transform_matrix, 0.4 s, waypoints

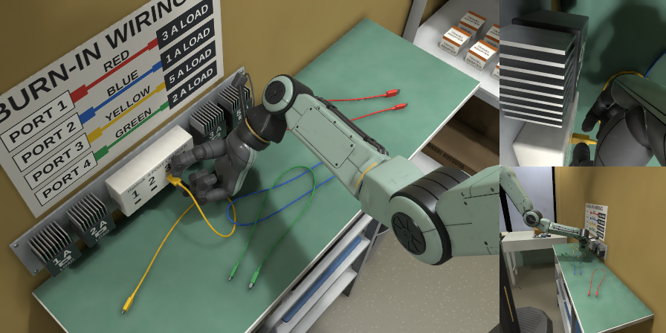R 461 -460 84, 99 13 -10, -11 12 -99, 8, tips 21 37 129, 23 76 131, 8 52 84, -13 49 74. Base. Camera 443 101 928, -12 -55 -82, -98 21 0
matrix: 0.118 -0.114 0.986 0.461 -0.985 0.115 0.131 -0.460 -0.129 -0.987 -0.099 0.084; gripper: 0.008; thumb: 0.021 0.037 0.129; index: 0.023 0.076 0.131; middle: 0.008 0.052 0.084; ring: -0.013 0.049 0.074
base: 0.000 0.000 0.000

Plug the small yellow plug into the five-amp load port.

matrix: 0.118 -0.114 0.986 0.456 -0.985 0.115 0.131 -0.459 -0.129 -0.987 -0.099 0.084; gripper: 0.007; thumb: 0.022 0.037 0.129; index: 0.023 0.075 0.131; middle: 0.008 0.052 0.089; ring: -0.013 0.048 0.079
